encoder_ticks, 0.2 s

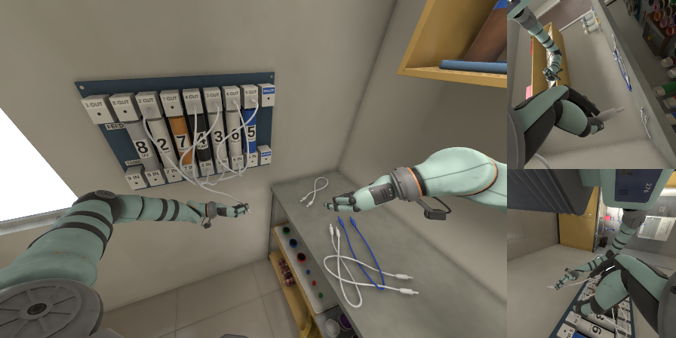R joints 80 68 -67 111 -58 53 55, 431 -59 1209, 50 54 -67, -74 68 0, 34, tips 13 7 105, 13 71 106, 6 36 62. L joints 51 63 -90 77 22 62 -49, 520 232 982, 85 -46 -27, 35 86 -36, 7, tips 12 -27 105, 18 -49 106, 3 -46 105. Torso joints 363. Base. Head 20 34. Camera 91 31 1511, 76 28 -58, 34 -94 -1
2958,2817,1283,3307,1394,2650,2677,34,13,7,105,13,71,106,6,36,62,2630,2765,1024,2924,2301,2756,1495,7,12,-27,105,18,-49,106,3,-46,105,363,0,0,2048,2276,2436

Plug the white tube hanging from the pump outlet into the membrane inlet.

2958,2817,1283,3307,1394,2650,2677,34,13,7,105,13,71,106,6,36,62,2630,2765,1024,2924,2301,2756,1495,0,13,-33,104,18,-44,105,3,-46,104,363,0,0,2048,2276,2436
